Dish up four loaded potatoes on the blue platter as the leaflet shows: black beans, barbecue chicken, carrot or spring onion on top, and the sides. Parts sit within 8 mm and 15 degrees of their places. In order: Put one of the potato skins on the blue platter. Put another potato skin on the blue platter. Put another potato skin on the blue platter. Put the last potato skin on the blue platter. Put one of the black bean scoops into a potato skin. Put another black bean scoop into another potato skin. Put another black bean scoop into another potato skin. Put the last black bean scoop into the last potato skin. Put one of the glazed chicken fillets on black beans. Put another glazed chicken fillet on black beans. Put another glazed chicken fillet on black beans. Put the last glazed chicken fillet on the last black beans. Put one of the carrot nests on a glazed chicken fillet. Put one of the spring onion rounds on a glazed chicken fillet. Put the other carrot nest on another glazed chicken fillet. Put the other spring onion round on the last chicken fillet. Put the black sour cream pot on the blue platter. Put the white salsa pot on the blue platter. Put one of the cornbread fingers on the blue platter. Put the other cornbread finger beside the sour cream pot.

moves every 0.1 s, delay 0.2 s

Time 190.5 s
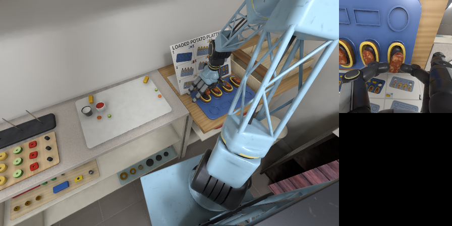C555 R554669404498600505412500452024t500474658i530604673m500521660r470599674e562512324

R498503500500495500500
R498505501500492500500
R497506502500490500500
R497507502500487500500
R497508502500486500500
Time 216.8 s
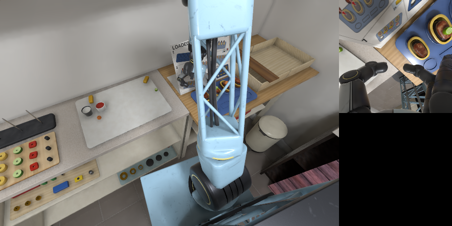C555 R530662402501600501596499471037t500469658i530622659m500529660r470625657e517510322

R445502485500491501500
R445502485500490500500
R445502485500490500500
R445502485500491501500
R445502485499491501500
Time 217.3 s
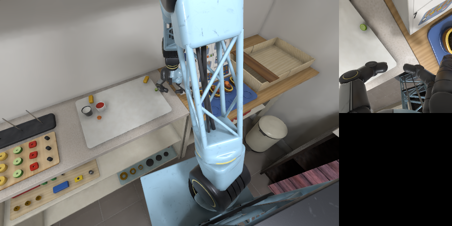C555 R501663394501600500599499488037t500469658i530622660m500529660r470625657e509509315

R446502485499490501500
R445502485500490501500e486503496
R445502485500491500500e485504497
R445502485500491500500e482505497
R445502485500490501500
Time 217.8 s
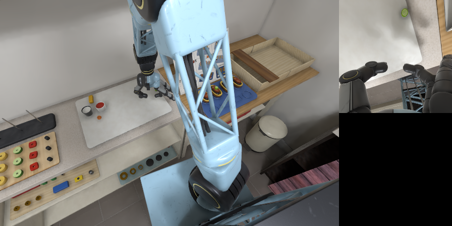C555 R469665385501600500600499506037t500469658i530622660m500529660r470625657e499511311

R445502484500490501500
R446502485500491501500
R445502485500491501500
R446502485500491501500
R446502486500491501500
